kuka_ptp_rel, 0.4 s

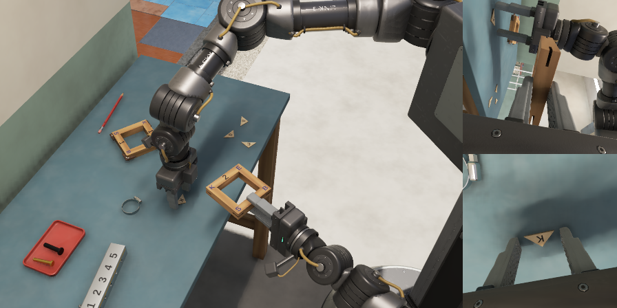R joints 89 29 -117 68 -64 9 -1, 609 -328 22, -1 0 -100, -74 -68 1, 50. L joints 38 13 -74 95 0 -5 -51, 494 -167 124, 36 -93 -1, 0 -1 100, 19. Torso joints 759. Camera 814 457 1014, -27 -63 -73, -92 39 1

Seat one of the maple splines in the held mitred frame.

R: PTP_REL {A1 -1.08, A2 -0.46, A3 -0.14, A4 -1.29, A5 0.74, A6 -0.03, A7 -0.56}
L: PTP_REL {A1 0.06, A2 -0.09, A3 0.02, A4 -0.28, A5 -0.06, A6 0.13, A7 0.10}
L: GRIP(0.1)
